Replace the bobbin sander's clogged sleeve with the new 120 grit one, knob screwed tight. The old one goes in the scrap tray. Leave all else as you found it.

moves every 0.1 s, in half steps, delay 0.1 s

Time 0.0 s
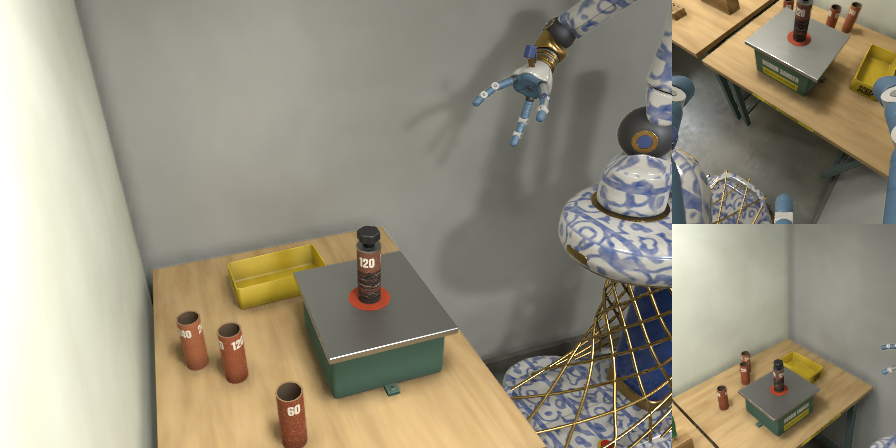C530 R586610542446558439449536578142t500418647i571541647m429541647e662530526

hold
B503500500
B509500500
B519500500
B528500500
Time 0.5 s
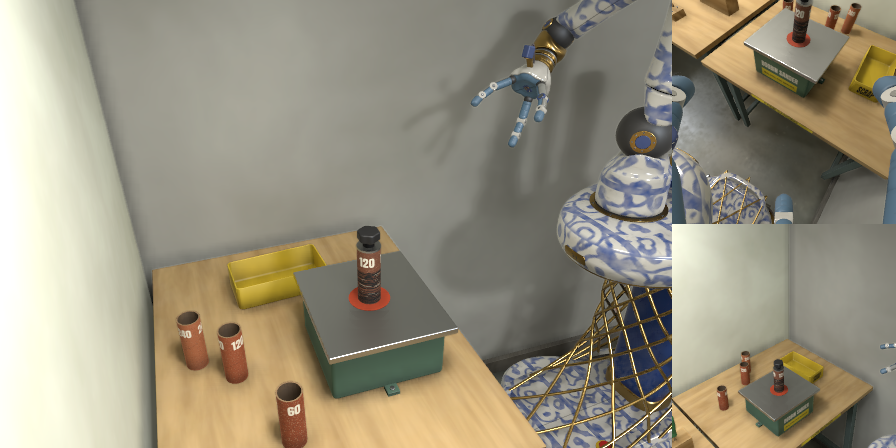C530 R584610542446557439449536578142t500418647i571541647m429541647e661530526

B536500500
B541500500
B545500500
B546499500
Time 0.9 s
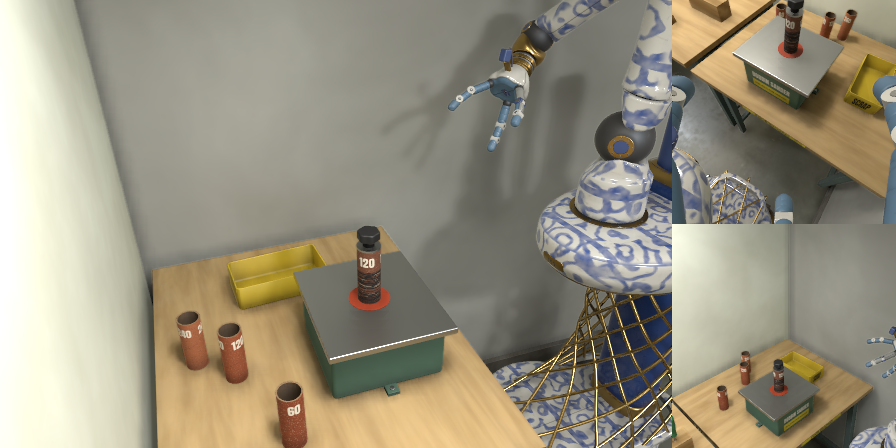C530 R570610536446558439449536578142t500418647i571541647m429541647e648530521

B546499500
B542500500
B537500500
B531500500
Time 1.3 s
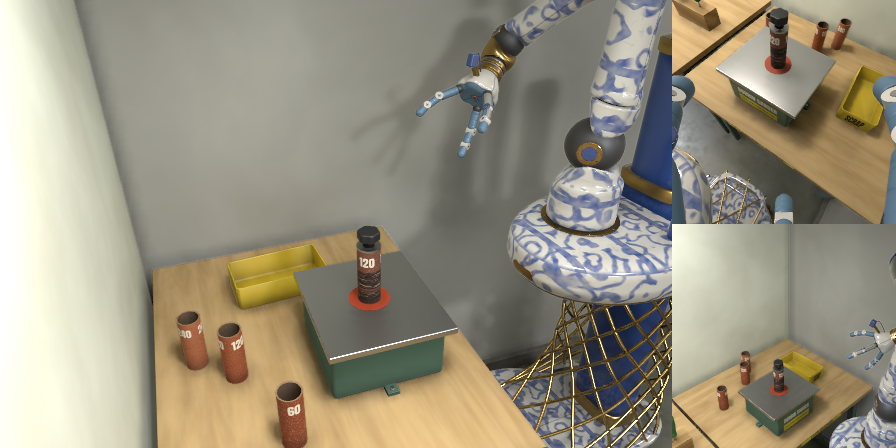C530 R552610529446558439449536578142t500418647i571541647m429541647e630530514

B523500500
B513500500
hold
hold
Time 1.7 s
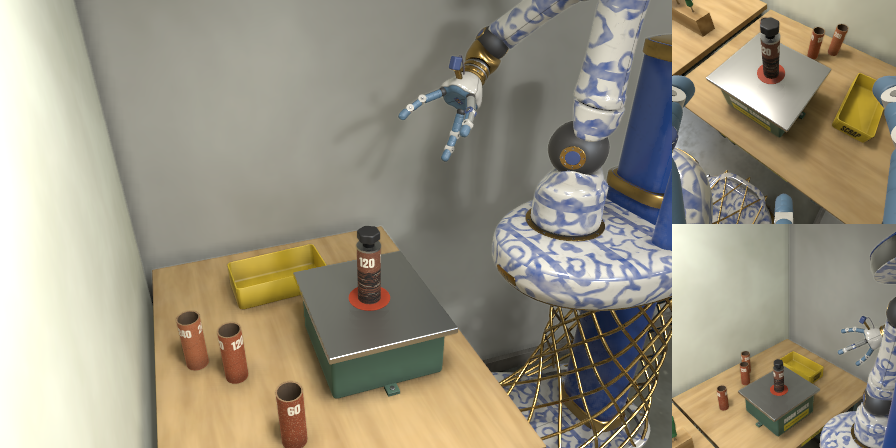C530 R544610526446558439449536578142t500418647i571541647m429541647e620530510

hold
hold
R497500499496504495500t500502500i499499500m501499500
R497500497492510488500t500507500i494497500m506497500
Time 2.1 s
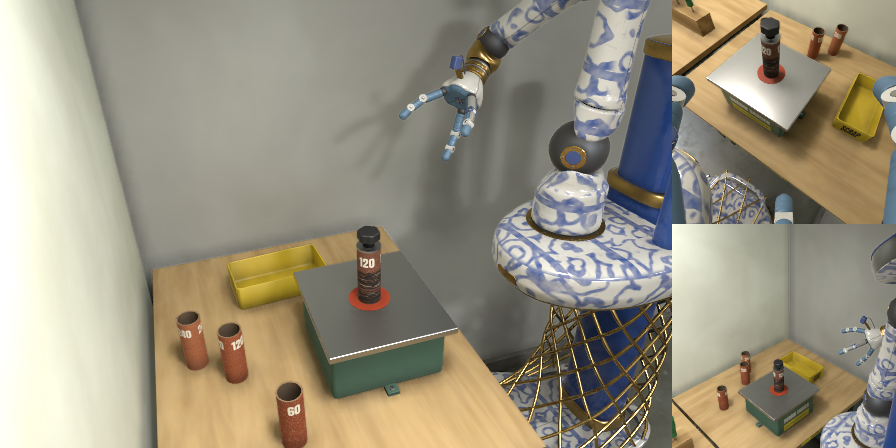C530 R545610526446558439449536578142t500418647i571541647m429541647e621530510

R492500490489516481500t500512500i490494500m510494500
R487500481489520474500t500511500i490495500m510495500
R482500474492522471500t500508499i491495499m509495499
R478502468494522470500t500506500i491495500m509495500
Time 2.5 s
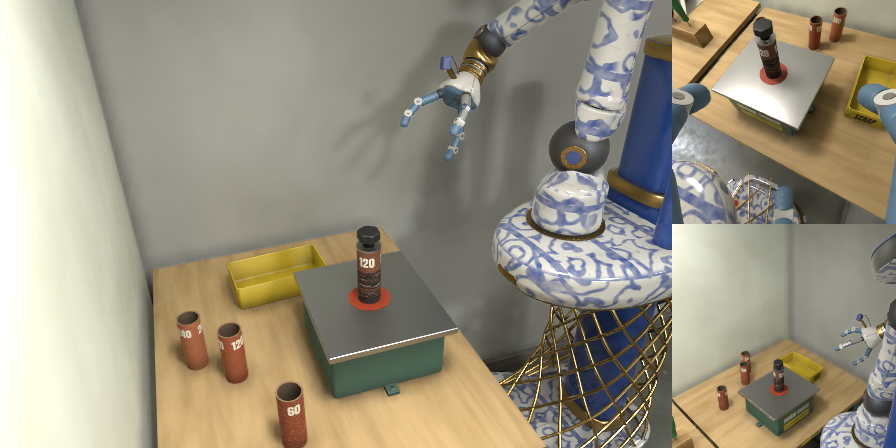C530 R543610523448561441466549580122t500431647i560535647m440535647e622531509

R474502463496522470500t500505500i491494500m509494500
R470502458497524469500t500506500i490494500m510494500
R467502455500524470500t500507500i490494500m510494500
R466502453503524471500t500508500i490494500m510494500
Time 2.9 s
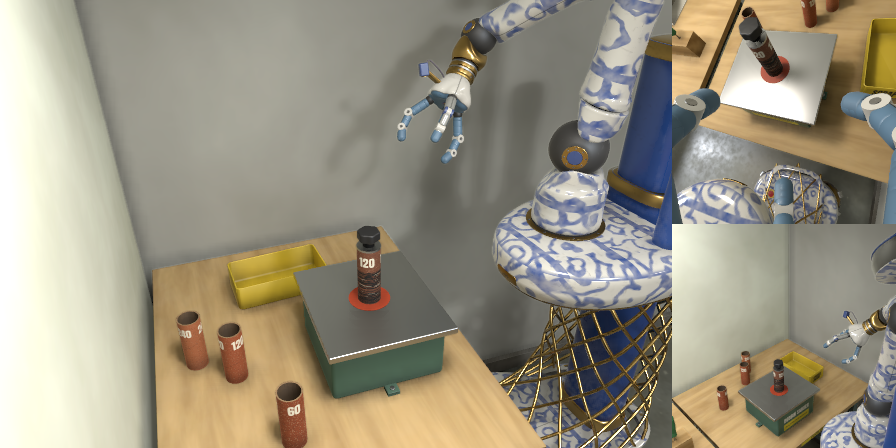C530 R537611515454571447491556583099t500438647i548528647m452528647e625531506

R463502451504524471500t500508500i490494500m510494500
R463502450504524471500t500508500i490495500m510495500
R462504448507524472500t500508500i496498500m504498500
R461506446508526474500t500508500i496498500m504498500
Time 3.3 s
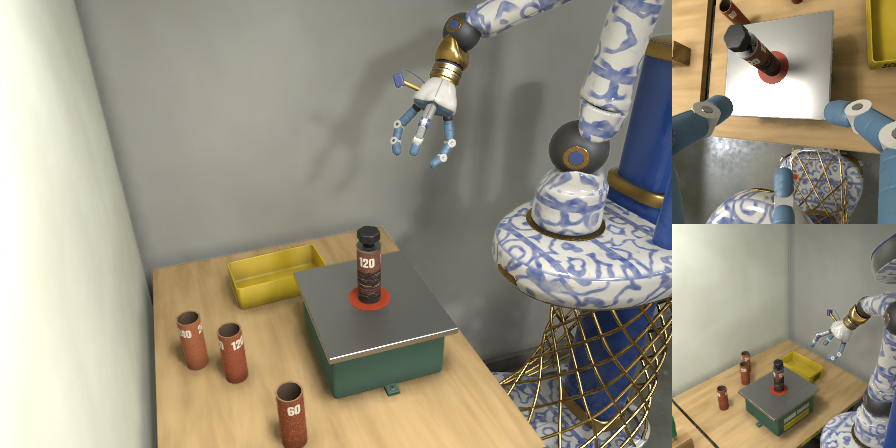C530 R530612505463582457517552584075t500449647i537521647m463521647e624531504

R461506446508526474500t500511500
R460506446508528474500t500507499i488493497m512493497
R460506446510528475500t500501500i499499500m501499500
R461506446511528477500t500502500i499499500m501499500
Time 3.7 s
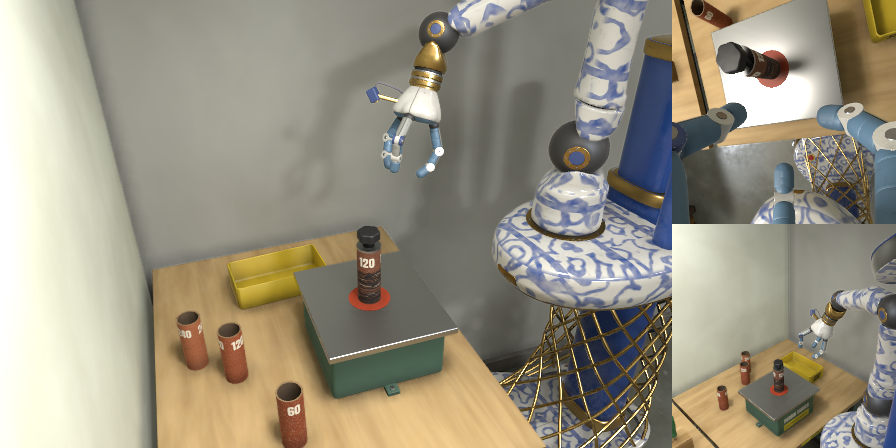C530 R522614494473591469542540581057t500459646i530518646m470517646e617530505

R461506446511528477500i505503501m495503501
R462508448512530479500t500502500
R463510450512532479500
R463510450510532481500
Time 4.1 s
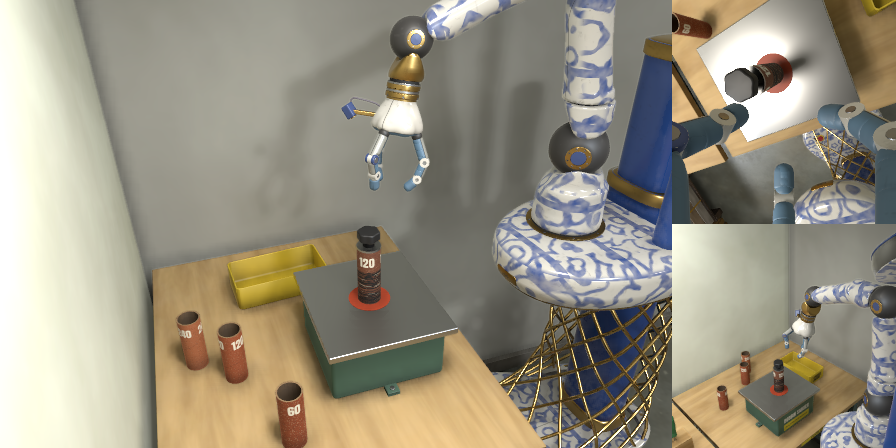C530 R514616483484597482564524573062t500460647i534520647m466520647e602531509

R464512453511532483500
R469512456512532485500
R476510464510530488500e442520480
R482510474507526491500e467514455
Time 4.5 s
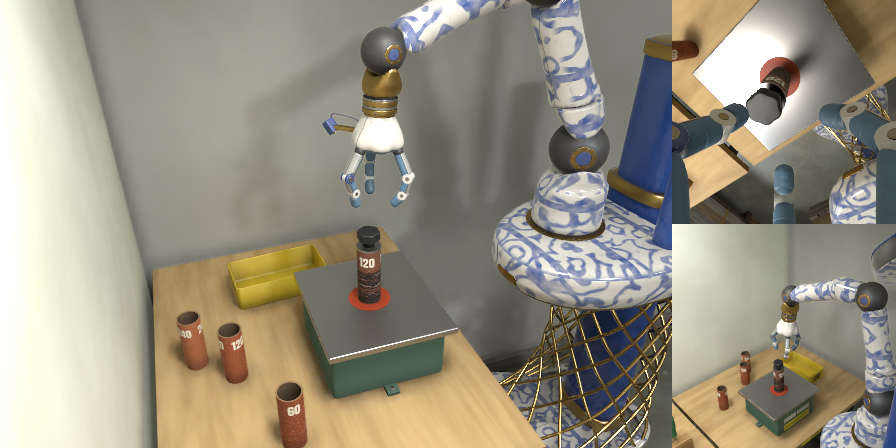C530 R508618473494600493581509558063t500460647i534520647m466520647e585535510

R484510480506522492500e485510429
R486510479504524494500e497512414
R487510481505526496500e501516408
R491508486506526498500e506518415
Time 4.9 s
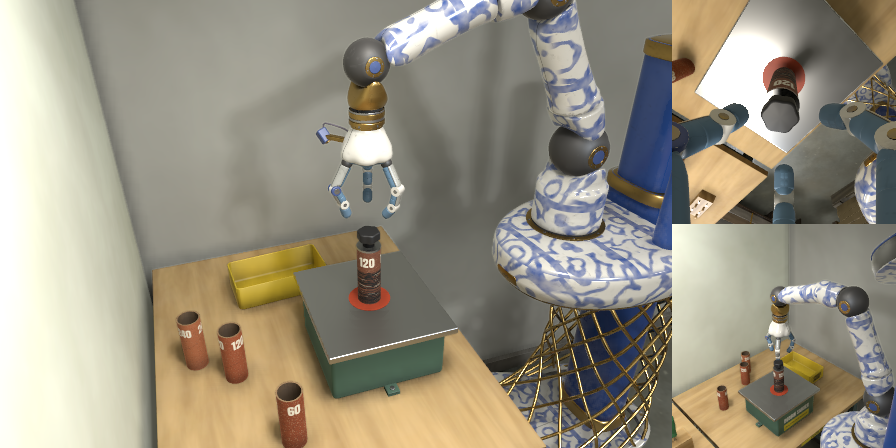C530 R504621469499600498591502542063t500460647i534520647m466520647e580538497

R495508493504522499500e507516432
R497504497502518499500e508512452
R498502501
hold
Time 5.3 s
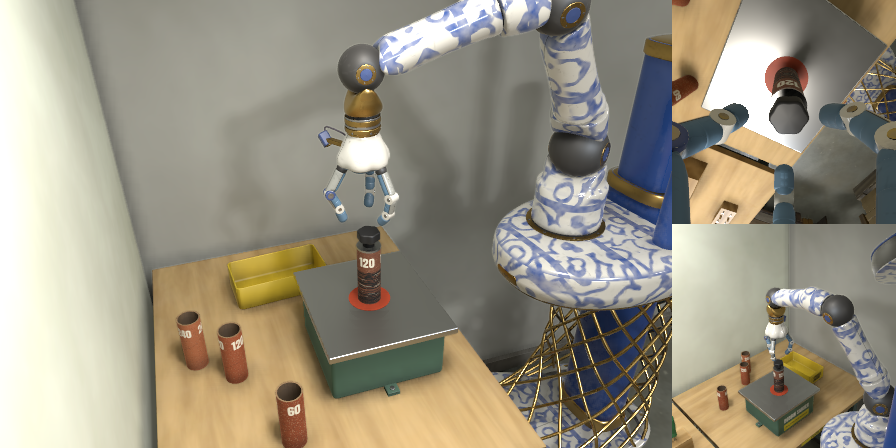C530 R503622467500600500596500529063t500460647i534520647m466520647e581541483

hold
hold
R501506502t500504500i496498500m504498500
R503514501t500505500i496497500
R504524501t500505500i496497500m504497500
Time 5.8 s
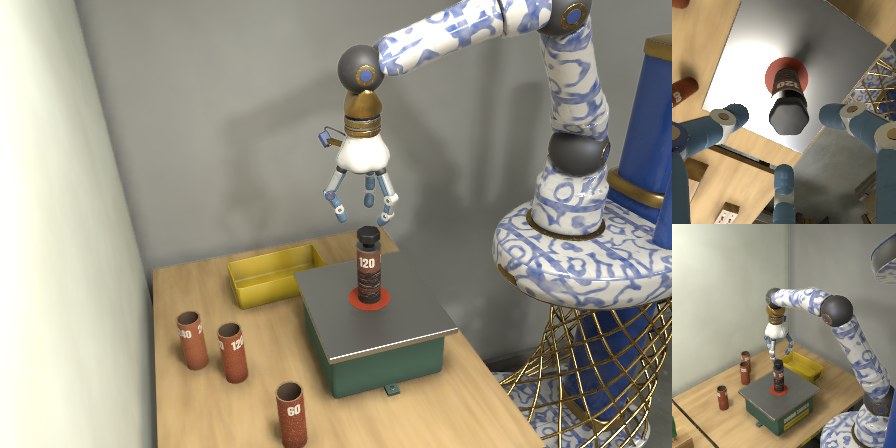C530 R503623467500600500596500529062t500461647i534520647m466520647e581541482

R504530501t500505500i496497500m504497500
R505534502t500505500i496498500m504497500
R505532502t500505500i496498500m504498500
R504526501t500505500i496498500m504498500
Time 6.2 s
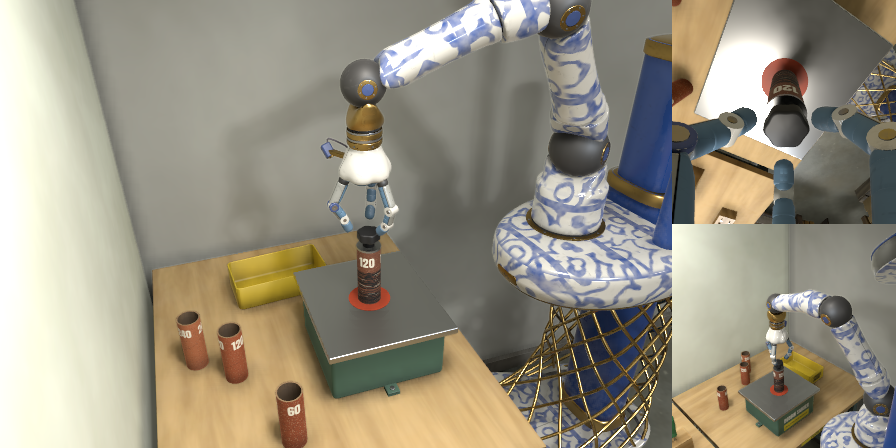C530 R504629468500600500596500529049t500468647i528516647m472516647e581542481

R503518501t500505500i496498500m504498500
R503510501500498500500t500505500i496498500m504498500
Rt500505500i496498500m500501500
Rt500499500i496498500m499501500
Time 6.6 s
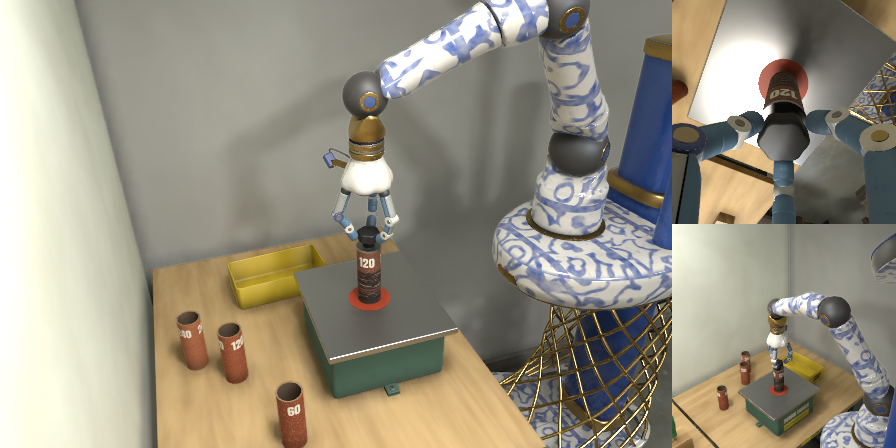C530 R505633468500600500596500529039t500473647i524514646m475514646e580542481

Rt500499500i499499500
Rt500513495i486492494m516491494
Rt500526488i472484483m530483483
Rt500528486i470483480m532482481
Rt500524488i474484483m528484484
Rt500524488i473484483m529483483
Rt500526487i471483481m531482481
Rt500530483i467480475m535479475
R500500500500494500500t500532482i465479473m537478473
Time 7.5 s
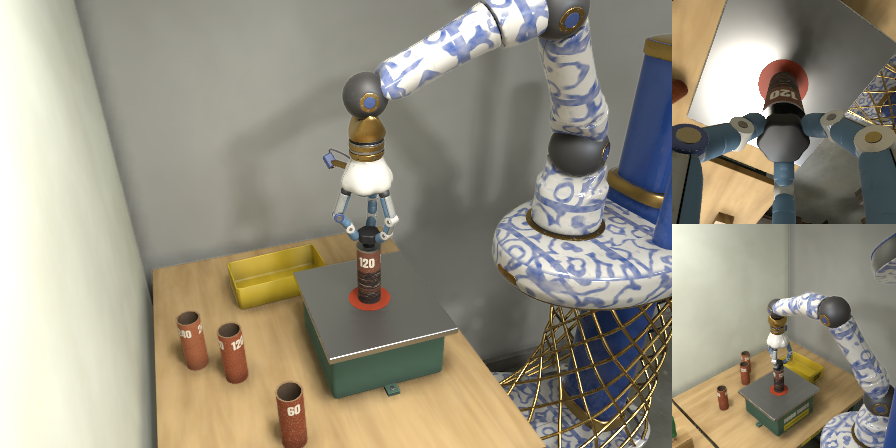C530 R505633468500600500596500529034t500476646i520512646m477514646e580542481

R500500500500486500500
R502498499500474500500
R502500499500464500500
R502500499500446500500
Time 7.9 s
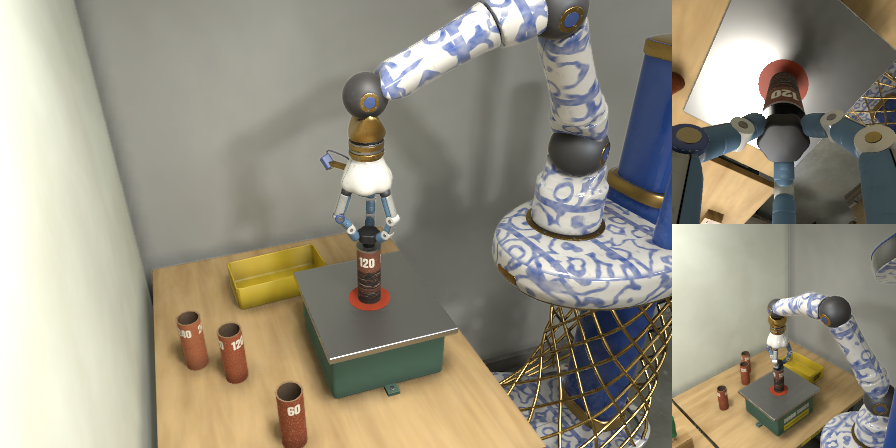C530 R505633468500600500592500539033t500476646i520512646m477513646e580542481

R502498499500430500500
R502500499500410500500
R503500501499396498500
R503500501499388498500
